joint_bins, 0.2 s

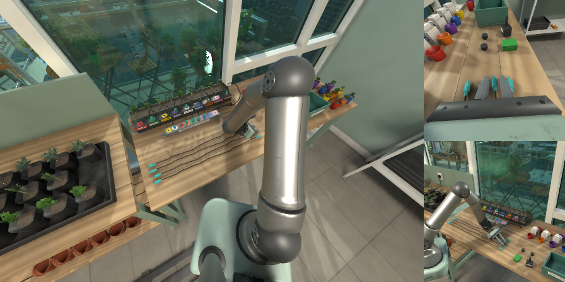R joints -10 41 14 120 -96 60 -25, 552 23 34, 52 -63 -57, -77 -63 0, 23. Torso joints 468. Base. Head 11 56. Camera 2 164 667, 55 11 -83, 20 -98 0

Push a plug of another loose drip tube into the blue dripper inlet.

127 134 126 127 124 129 135 54 128 128 128 128 128 128
